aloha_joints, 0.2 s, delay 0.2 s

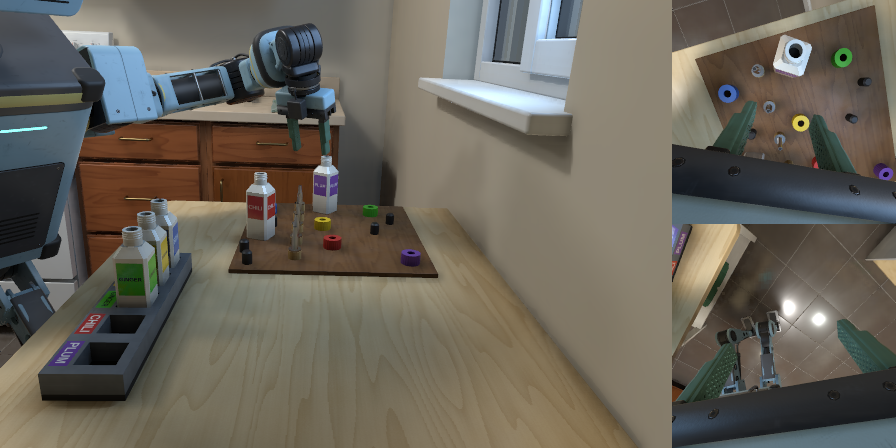R joints 153 62 -78 124 -56 112 -110, 358 -279 1041, 0 0 -100, 0 -100 0, 110. L joints 52 95 2 116 89 -115 -58, 367 532 952, -5 27 -96, 98 17 -1, 58. Torso joints 293. Base. Camera 1062 -317 1153, -56 76 -32, 80 60 4
[0.903, 1.651, 0.034, 2.026, 1.554, -2.005, -1.007, 0.53, 2.664, 1.087, -1.359, 2.164, -0.980, 1.950, -1.921, 1.00, 0.293, 0.000, 0.000, 0.000]

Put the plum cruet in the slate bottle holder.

[1.113, 1.772, -0.266, 1.997, 1.540, -1.883, -1.131, 0.53, 2.665, 1.086, -1.358, 2.164, -0.980, 1.951, -1.921, 1.00, 0.293, 0.000, 0.000, 0.000]
